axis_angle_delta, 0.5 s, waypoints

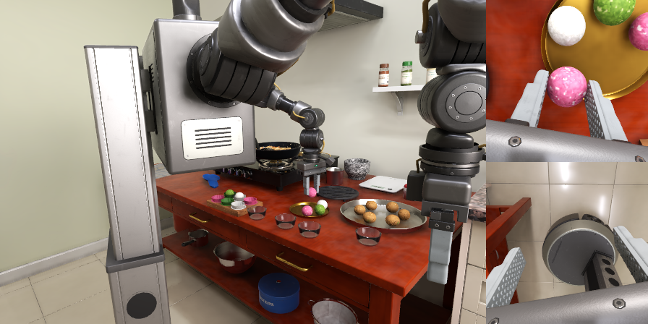R 281 -462 224, 1 1 -100, -82 -57 -1, 92. L 550 259 69, 0 0 -100, -99 -13 0, 39. Base. Camera -104 -727 451, 34 91 -21, 93 -36 -4

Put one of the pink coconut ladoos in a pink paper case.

right position: 0.0 0.0 0.0
left position: -0.1 -0.1 1.3; rotation: 0.20 0.97 -0.12 0.2; gripper: 3.8
base: 0.0 0.0 0.0
